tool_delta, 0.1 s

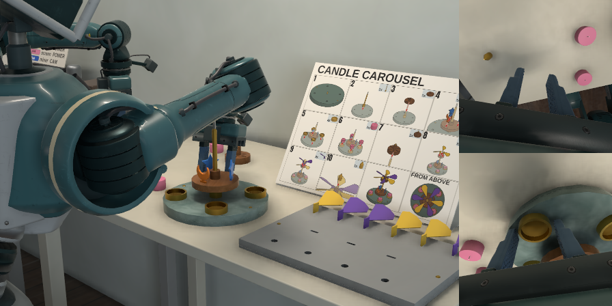R -39 476 1390, -12 97 -23, 88 0 -47, 54. L -261 381 1489, 0 100 0, 30 0 -95, 34. Base. Camera 496, 0 29 96, 100 1 0

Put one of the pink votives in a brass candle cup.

R497500490500500500507 L502502495500500494500 B500500500
